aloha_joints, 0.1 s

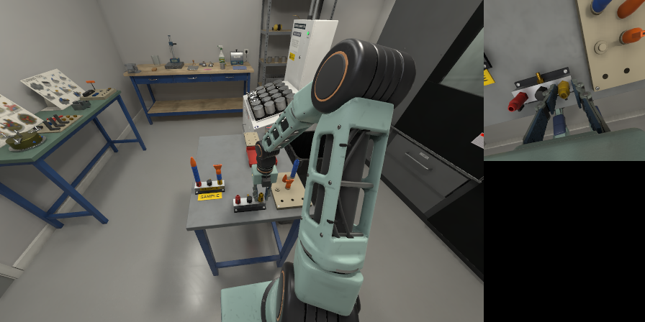R joints 23 29 23 121 -21 34 -163, 440 -27 39, 0 0 -100, -4 -100 0, 36. Torso joints 400. Base. Camera 4 123 663, 74 -10 -67, -14 -99 0
[0.407, 0.514, 0.404, 2.105, -0.364, 0.589, -2.847, 0.26, 0.400, 0.000, 0.000, 0.000]

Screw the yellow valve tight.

[0.435, 0.522, 0.438, 2.107, -0.399, 0.593, -2.832, 0.00, 0.399, 0.000, 0.000, 0.000]
